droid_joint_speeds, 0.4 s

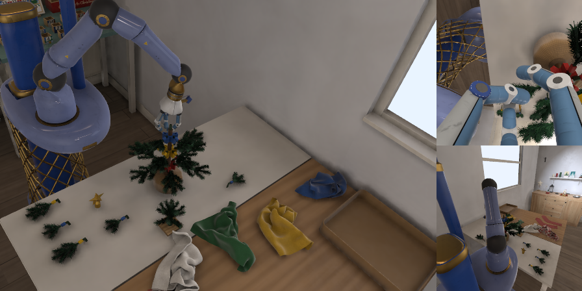R joints -47 33 4 102 -7 57 82, 334 308 199, -9 -21 -97, 89 -45 1, 23, tips 0 20 123, 17 9 147, -17 10 146. Torso joints 576. Base. Camera 1255 -392 1211, -48 55 -68, 66 74 13

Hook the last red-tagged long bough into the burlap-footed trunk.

[-0.67, 0.80, -0.39, -0.83, 0.16, 0.42, 1.75, 0.84, 0.000, 0.000, 0.000, 0.000, 0.000, 0.000, 0.000, 0.000, 0.000, 0.000, 0.000, 0.000, 0.000]
